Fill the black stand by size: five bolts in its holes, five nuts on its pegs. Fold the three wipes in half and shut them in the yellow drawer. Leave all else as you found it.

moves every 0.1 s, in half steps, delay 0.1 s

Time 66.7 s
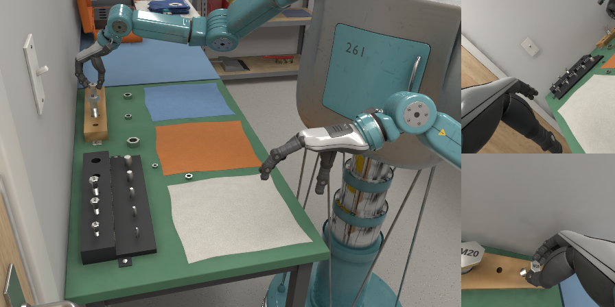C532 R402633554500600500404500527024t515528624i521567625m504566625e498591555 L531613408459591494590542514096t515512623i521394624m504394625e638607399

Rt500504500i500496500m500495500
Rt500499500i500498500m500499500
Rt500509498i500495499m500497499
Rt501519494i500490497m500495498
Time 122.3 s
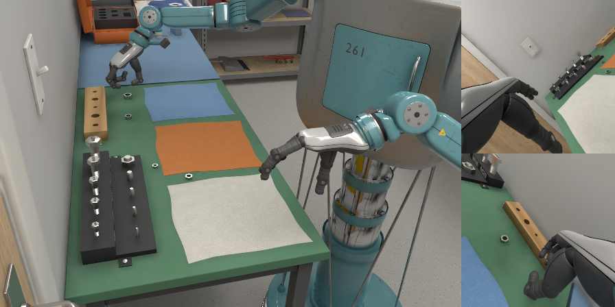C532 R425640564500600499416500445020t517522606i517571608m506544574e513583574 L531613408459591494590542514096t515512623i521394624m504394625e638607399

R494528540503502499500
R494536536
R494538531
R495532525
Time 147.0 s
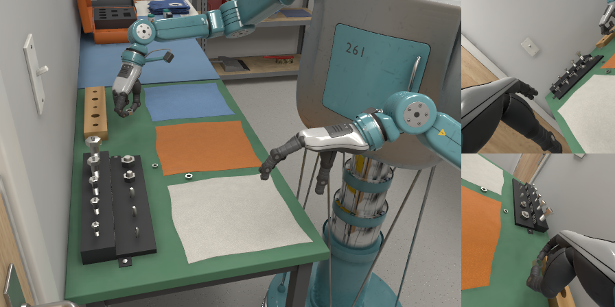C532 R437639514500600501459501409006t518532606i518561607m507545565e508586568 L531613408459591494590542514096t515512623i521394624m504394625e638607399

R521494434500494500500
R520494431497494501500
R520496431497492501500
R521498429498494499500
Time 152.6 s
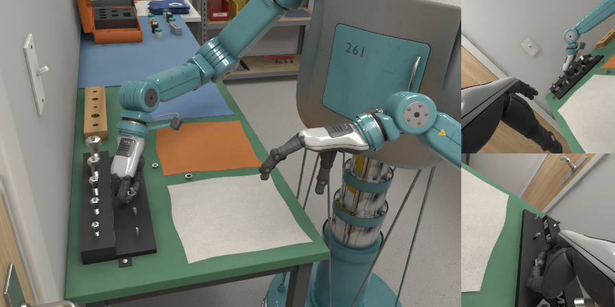C532 R450651441500600500473500404008t517531606i518563608m506545565e495601524 L531613408459591494590542514096t515512623i521394624m504394625e638607399

Rt500497500
Rt499495501i499505500m500499504
Rt500496500m500500506
Rm500500506
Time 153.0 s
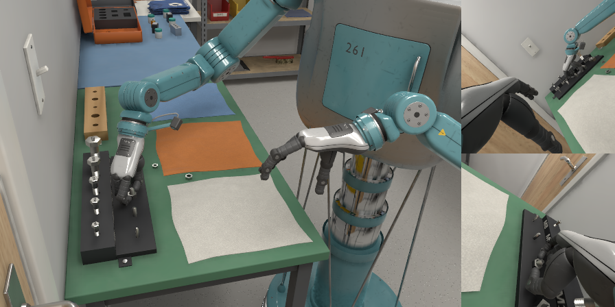C532 R450651441500600500473500404015t517526607i517567608m507544568e495601524 L531613408459591494590542514096t515512623i521394624m504394625e638607399

Rm500500505
Rm500499504
hold
hold
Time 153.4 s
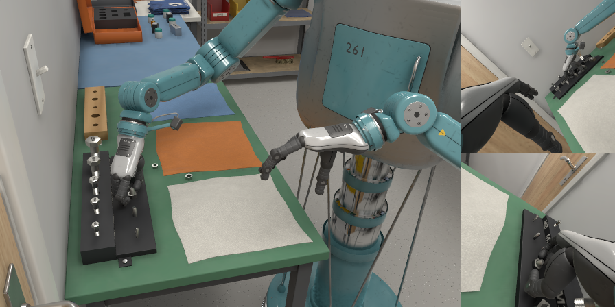C532 R450651441500600500473500404016t517525606i517568608m506543573e495601524 L531613408459591494590542514096t515512623i521394624m504394625e638607399

R500486500
R500472500
R500466500
R503466502
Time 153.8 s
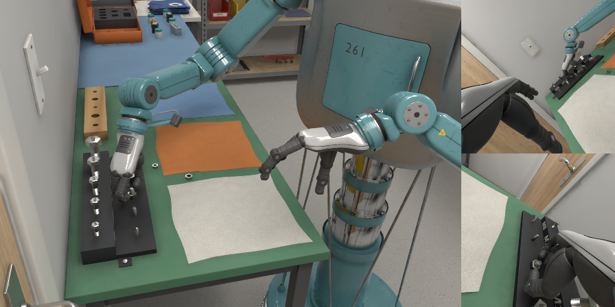C532 R450646441499600500473500404016t517525606i517568608m506543574e494600525 L531613408459591494590542514096t515512623i521394624m504394625e638607399

R511466509
R523468515
R533474523
R536480525
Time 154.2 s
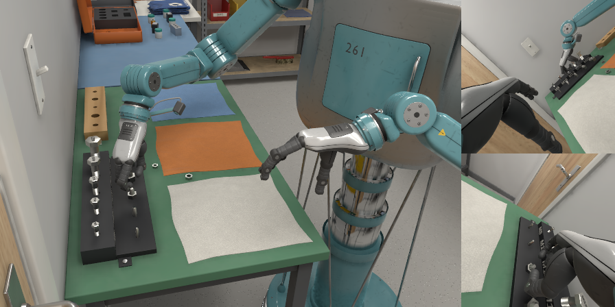C532 R454640444499600500473500404016t517525606i517568608m506543574e494599530 L531613408459591494590542514096t515512623i521394624m504394625e638607399

R532490520
R522496514501504498500
R515500513501506498500
R514500512500510500500
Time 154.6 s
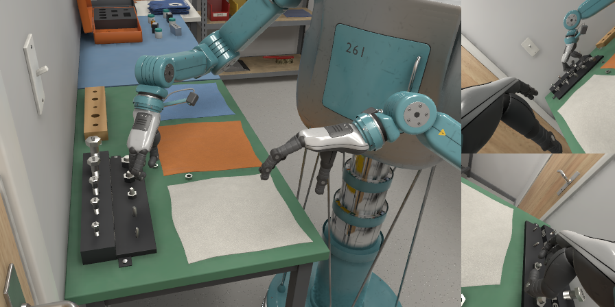C532 R459638448500600500471500404016t517525606i517568608m506543574e496599535 L531613408459591494590542514096t515512623i521394624m504394625e638607399

R513500510500514500500
R514500508498516499500
R511500509500520500500
R511500509500524500500
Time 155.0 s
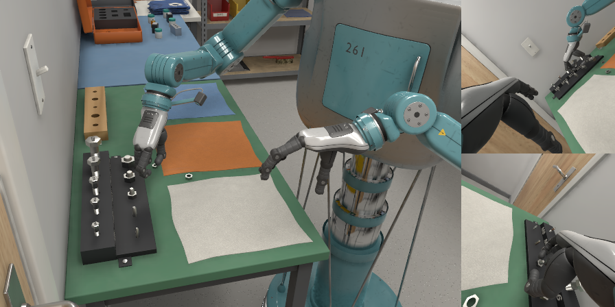C532 R462638450500600500460500408016t517525606i517568608m506543574e499601537 L531613408459591494590542514096t515512623i521394624m504394625e638607399

R509500508500528500500
R509502508500530500500
R508500507500534500500
R508500507500536500500
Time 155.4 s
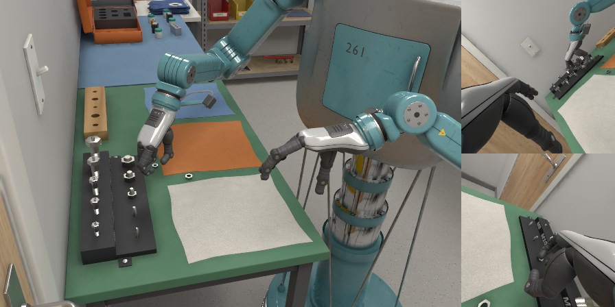C532 R464638451500600500441500420016t517525606i517568608m506543574e505605537 L531613408459591494590542514096t515512623i521394624m504394625e638607399

R506502506500536500500
R506502506502538501500i500499500
R506502506502538501500t500501500
R506502506500538500500
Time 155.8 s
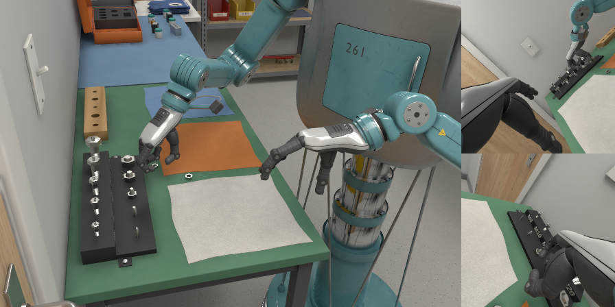C532 R465638453500600500421500439015t517525606i517568608m506543574e511610533 L531613408459591494590542514096t515512623i521394624m504394625e638607399

R506500506500538500500
R508500507500538500500
R509502505500536500500
R508502507502534501500
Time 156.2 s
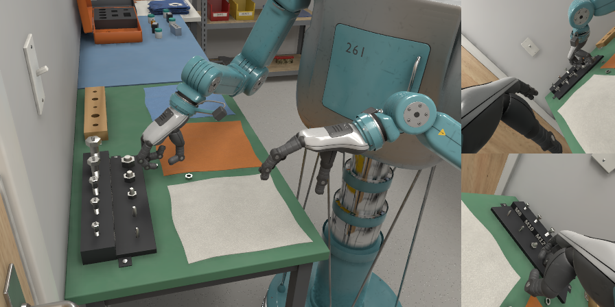C532 R466638454500600499409500459015t517526606i517568608m506543574e517613527 L531613408459591494590542514096t515512623i521394624m504394625e638607399

R506502506502532501500
R508500507500530500500
R508502507501526498500
R509502508500522500500
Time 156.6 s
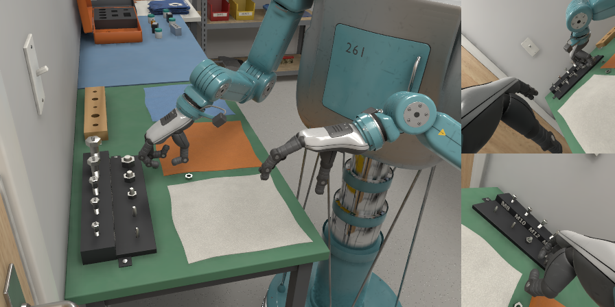C532 R468639455500600500401500483015t517526606i517568608m506543574e522615522 L531613408459591494590542514096t515512623i521394624m504394625e638607399

R511502509500518500500
R510502510502516501500
R512502511502512501500
R513502510500508500500
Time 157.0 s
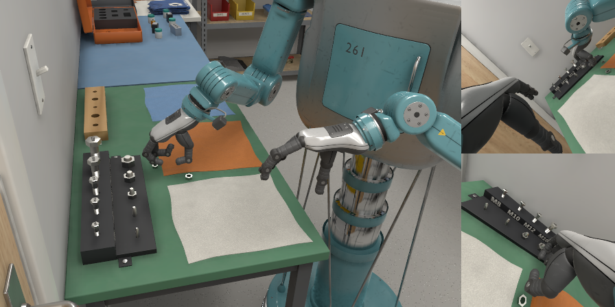C532 R470639457500600500400500494014t517526606i517568608m506543574e525616521 L531613408459591494590542514096t515512623i521394624m504394625e638607399

R514502512500506500500
R514504512
R517514514
R521524516
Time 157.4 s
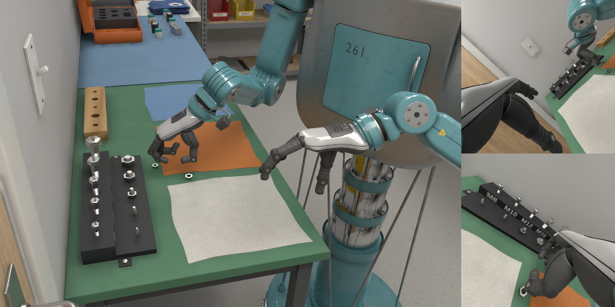C532 R473640459500600500400500497014t517526606i517568608m506543574e528616523 L531613408459591494590542514096t515512623i521394624m504394625e638607399

R522530517
R522532517
R522530517
R521526516
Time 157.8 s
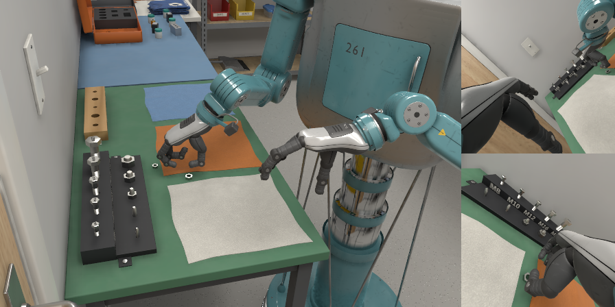C532 R478647464500600500400500497014t517526606i517568608m506543574e533617529 L531613408459591494590542514096t515512623i521394624m504394625e638607399

R513516510
hold
R500502500
hold
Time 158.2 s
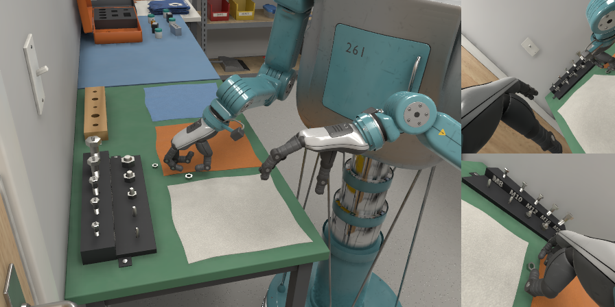C532 R480649465500600500400500497014t517526606i517568608m506543574e535616531 L531613408459591494590542514096t515512623i521394624m504394625e638607399

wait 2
R500502500
R500506500
R500510500
R500512500
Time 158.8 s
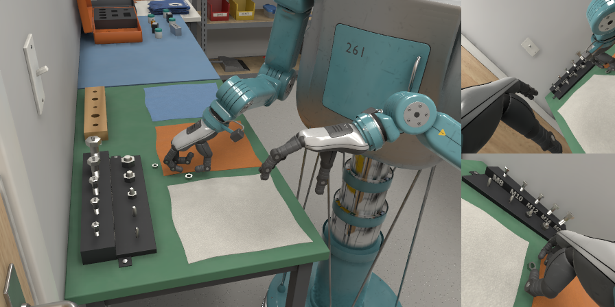C532 R480650465500600500400500497014t517526606i517568608m506543574e535616531 L531613408459591494590542514096t515512623i521394624m504394625e638607399

R500512500
R500512500
R500512500
R500512500
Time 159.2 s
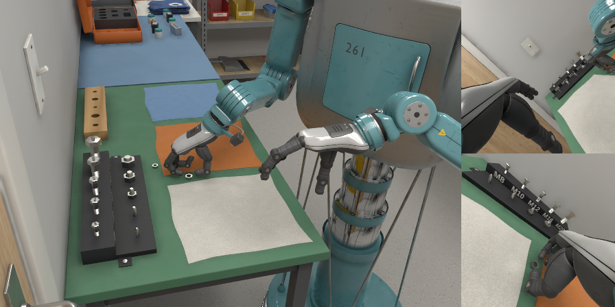C532 R480653465500600500400500497014t517526606i517568608m506543574e536616531 L531613408459591494590542514096t515512623i521394624m504394625e638607399

R500510500
R501506498
hold
hold
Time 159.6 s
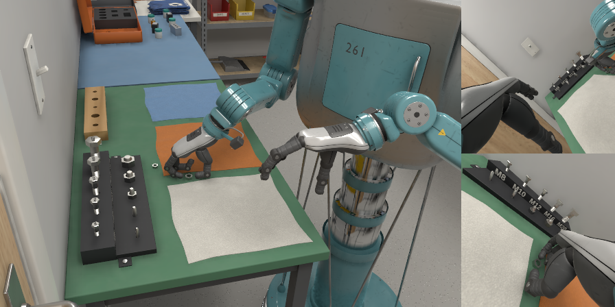C532 R480654465500600500400500497014t517526606i517567608m506543574e536616531 L531613408459591494590542514096t515512623i521394624m504394625e638607399

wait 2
R500502500
R500504500
hold
R500504500
R500504500501500498500
hold
Ri500501501
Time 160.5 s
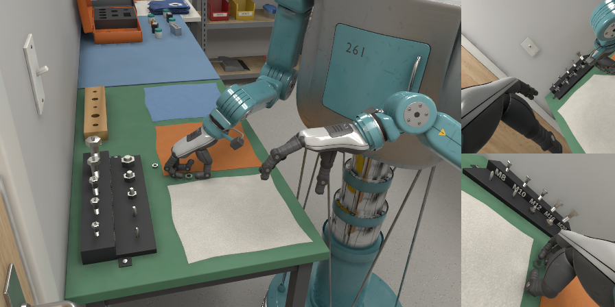C532 R480654465500600500400500497014t517526606i517567607m506543574e536616531 L531613408459591494590542514096t515512623i521394624m504394625e638607399

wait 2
Rt500504500i500497501
Rt500505500i500496501
hold
R502504501i501495500
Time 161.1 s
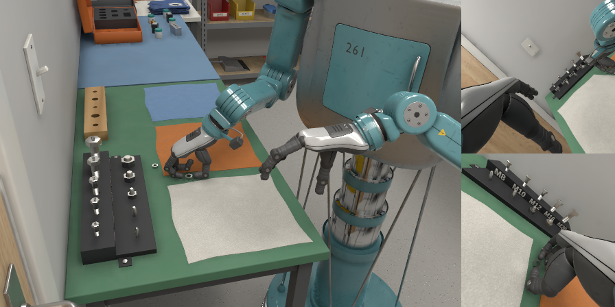C532 R479654465500600500400500497009t517530606i518565608m507543574e536616531 L531613408459591494590542514096t515512623i521394624m504394625e638607399

Rt501502500i501495500
Ri501495500
R502502501t500502500i500496500
Rt500501500i499500500
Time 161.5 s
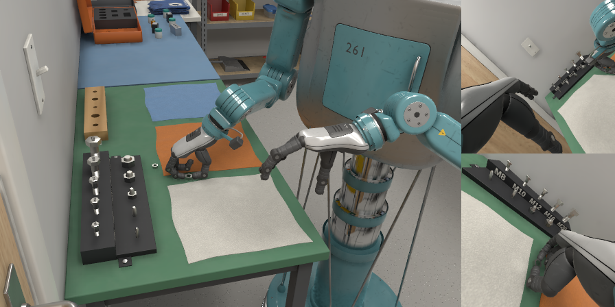C532 R480654465500600500400500497005t518532607i518560608m507543574e536616531 L531613408459591494590542514096t515512623i521394624m504394625e638607399

Rt500500499i500499499m500500499
R502504501t500501499i500498499m500500497
Rt500501499
Rt500503499i500496499m500500497
Rm500500497
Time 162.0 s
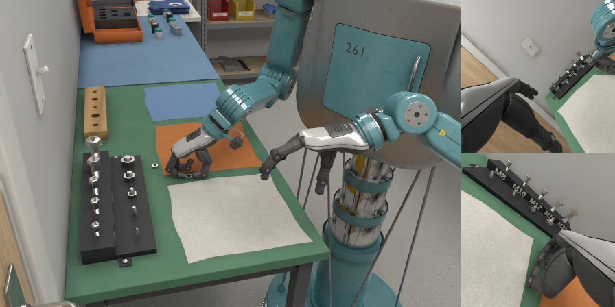C532 R480654465500600500400500497004t518532606i518560607m507543571e536616531 L531613408459591494590542514096t515512623i521394624m504394625e638607399

Rm500500497
Rm500500497
Ri501496499m500500497
Rm500500497
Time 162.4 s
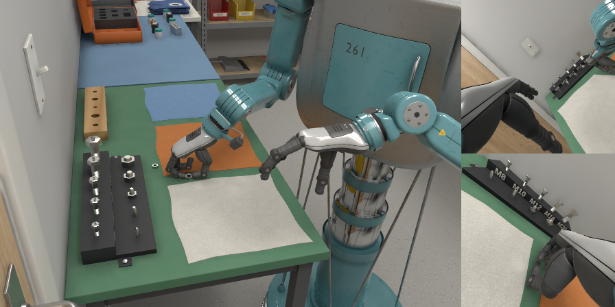C532 R480654465500600500400500497004t518533606i518560607m507543568e536616531 L531613408459591494590542514096t515512623i521394624m504394625e638607399

Rm500501498
R503498499
R503490499
R500482500
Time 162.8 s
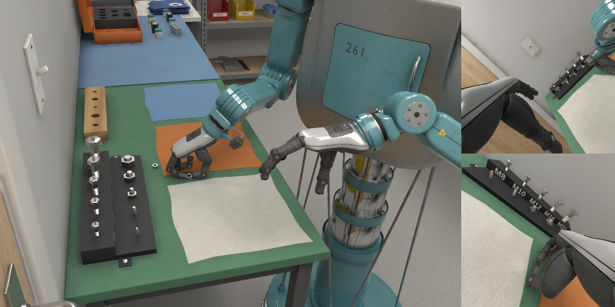C532 R480654465500600500400500497004t518533606i519560608m507544565e536616531 L531613408459591494590542514096t515512623i521394624m504394625e638607399

R498480499
R498480499
R500480500
R500486500
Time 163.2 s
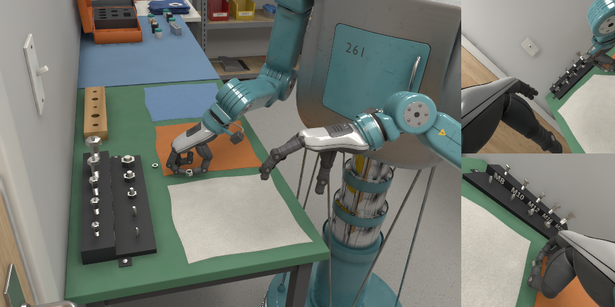C532 R480649465500600500400500497004t518533606i519560608m507544565e536617530 L531613408459591494590542514096t515512623i521394624m504394625e638607399

R500494500
hold
hold
R498494499500496500500
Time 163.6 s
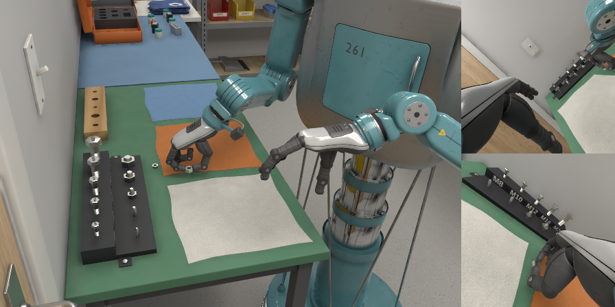C532 R480649465500600500400500497004t518533606i519560608m507544565e535617530 L531613408459591494590542514096t515512623i521394624m504394625e638607399

R497490496500490500500
R495484493500486500500
R495484493500484500500
R493482492500484500500
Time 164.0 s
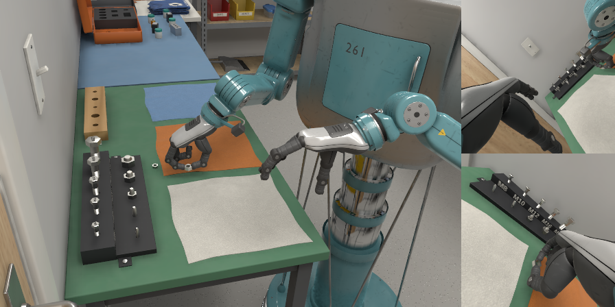C532 R479645463500600501401500487004t518533606i519560608m507544565e533616531 L531613408459591494590542514096t515512623i521394624m504394625e638607399

R492482489500484500500
R493484487498482499500
R491488488500480500500
R489492487500478500500
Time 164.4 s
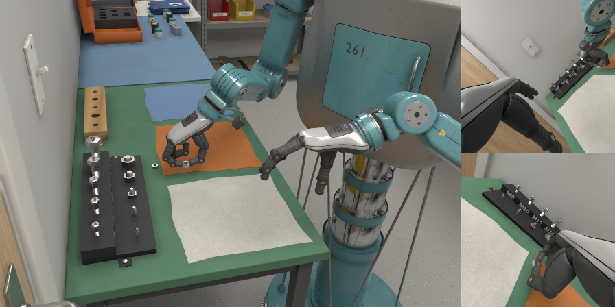C532 R477642461500600500404500474004t518533606i519560608m507544565e529615532 L531613408459591494590542514096t515512623i521394624m504394625e638607399

R490496485500478500500
R490496485498476499500
R489496482498472499500
R487498481500470500500
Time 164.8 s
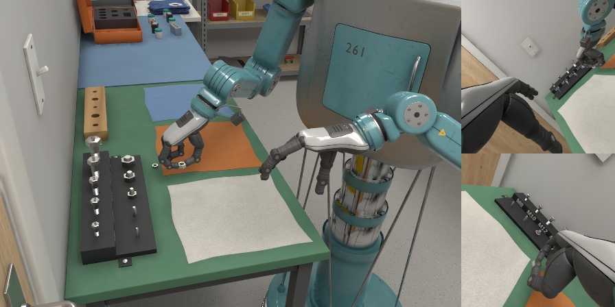C532 R475642458500600500409500459004t518533606i519560608m507544565e523614534 L531613408459591494590542514096t515512623i521394624m504394625e638607399

R487500481500470500500
R487498479500468500500e459484511
R487498479500466500500
R485498478498466499500
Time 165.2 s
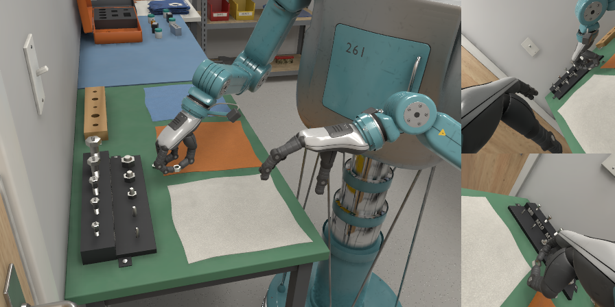C532 R473641454500600501421501439004t518533606i519560608m507544565e515611535 L531613408459591494590542514096t515512623i521394624m504394625e638607399

R485498478498466499500
R483498477500466500500
R484498475500466500500
R482498474498468499500
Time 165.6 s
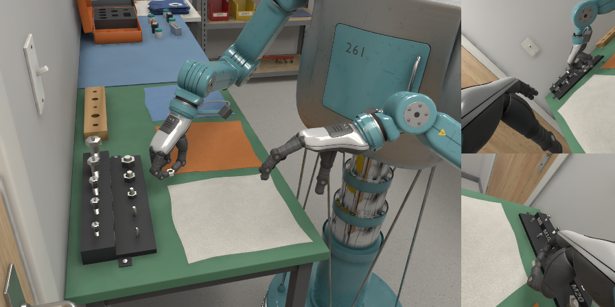C532 R469641448500600501441501419004t518533606i519560608m507544565e507607535 L531613408459591494590542514096t515512623i521394624m504394625e638607399

R482498474498470499500
R482500474500472500500
R481500473500474500500
R482500471498476499500
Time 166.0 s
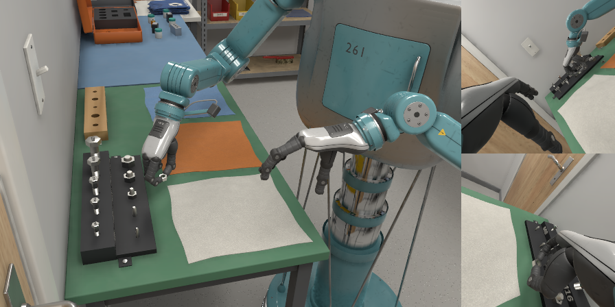C532 R466641443500600501456501410004t518533606i519560608m507544565e500604532 L531613408459591494590542514096t515512623i521394624m504394625e638607399

R482498471498480499500
R482498471500484500500
R481500473500486500500
R483500472500488500500
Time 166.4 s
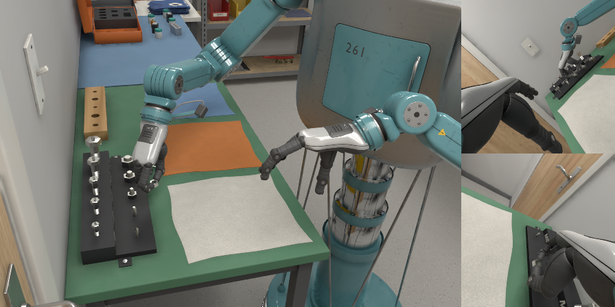C532 R462641437500600501468501405004t518533606i519560608m507544565e495601526 L531613408459591494590542514096t515512623i521394624m504394625e638607399

R483500472499490502500
R483500472
R482500474500498500500
R482504474500498500500
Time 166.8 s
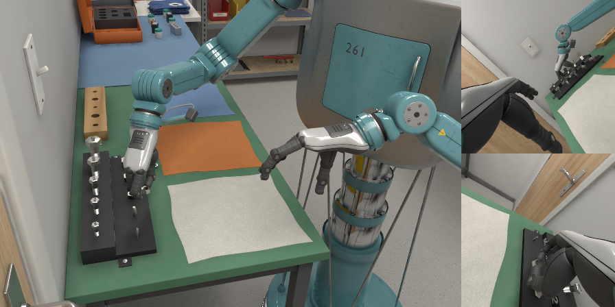C532 R458641432500600500472500404004t518533606i519560608m507544565e493600519 L531613408459591494590542514096t515512623i521394624m504394625e638607399

R482508474
R482514474
R484514475
R491510483
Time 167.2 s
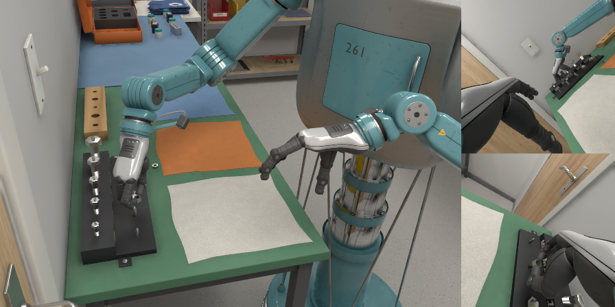C532 R454643426500600500473501404004t518533606i519560608m507544565e492599513 L531613408459591494590542514096t515512623i521394624m504394625e638607399

hold
hold
hold
R499500502
R497502501
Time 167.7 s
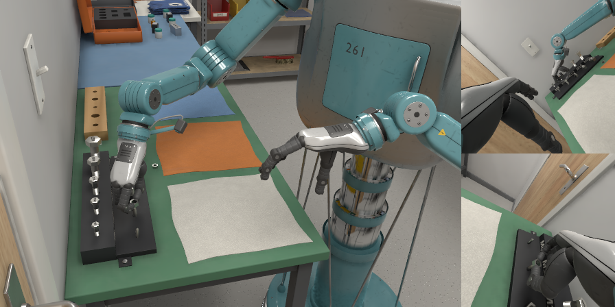C532 R454644425500600500473500404004t518533606i519560608m507544565e492599512 L531613408459591494590542514096t515512623i521394624m504394625e638607399

R497504501t501502500i500496498m500500499
R500506500
hold
R500504500
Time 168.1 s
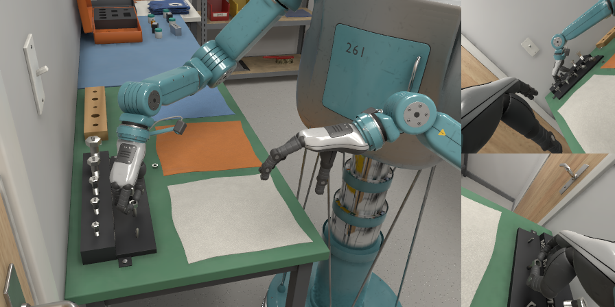C532 R454645426500600500473500404005t518532607i518560608m507544564e492599512 L531613408459591494590542514096t515512623i521394624m504394625e638607399

R500506500
R500506500
R500506500
R500506500
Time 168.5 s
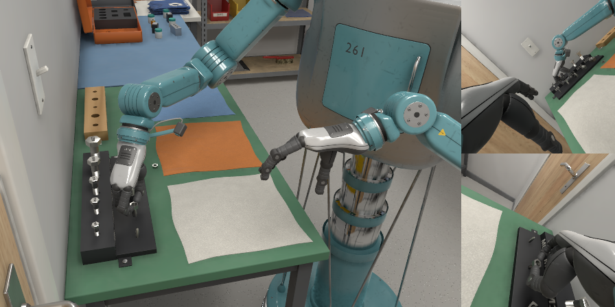C532 R454646426500600500473500404005t518532607i518560608m507544564e493599512 L531613408459591494590542514096t515512623i521394624m504394625e638607399

R500508500
R500508500
R500508500
R500508500
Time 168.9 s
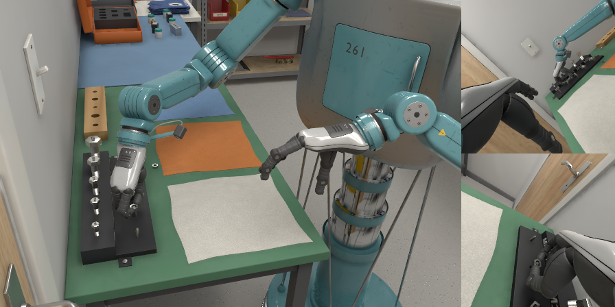C532 R454648426500600500473500404005t518532607i518560608m507544564e493600512 L531613408459591494590542514096t515512623i521394624m504394625e638607399

R500510500
R500510500
R502508501
R500506500
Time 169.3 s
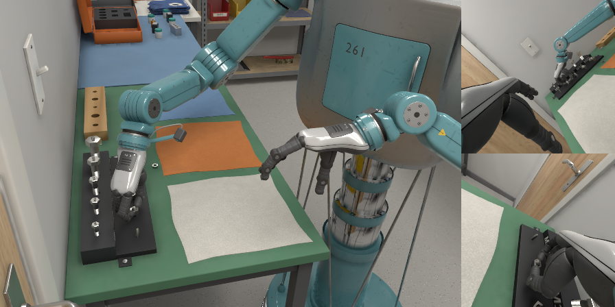C532 R454650426500600500473500404005t518532607i518560608m507544564e493600511 L531613408459591494590542514096t515512623i521394624m504394625e638607399

R500506500
R500506500
hold
hold
